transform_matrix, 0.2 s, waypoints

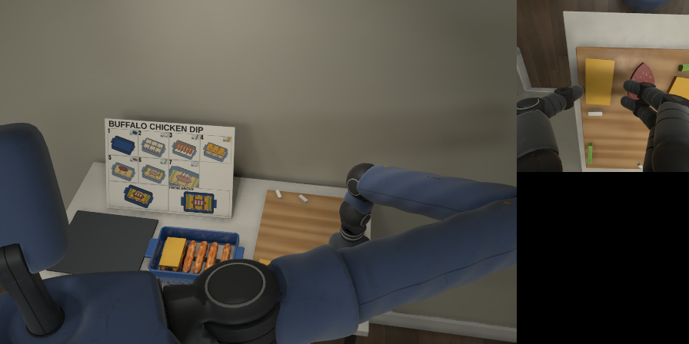R 450 -627 67, 0 0 -100, 47 88 0, 65, tips 0 -44 171, 15 43 173, -15 43 173. Camera -334 -163 1332, 69 -19 -70, -28 -96 -2
matrix: -0.883 0.470 0.000 0.450 0.470 0.883 -0.005 -0.627 -0.003 -0.004 -1.000 0.067; gripper: 0.065; thumb: 0.000 -0.044 0.171; index: 0.015 0.043 0.173; middle: -0.015 0.043 0.173

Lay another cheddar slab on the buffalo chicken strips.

matrix: -0.883 0.470 0.000 0.446 0.470 0.883 -0.005 -0.628 -0.003 -0.004 -1.000 0.057; thumb: 0.000 -0.045 0.171; index: 0.015 0.043 0.172
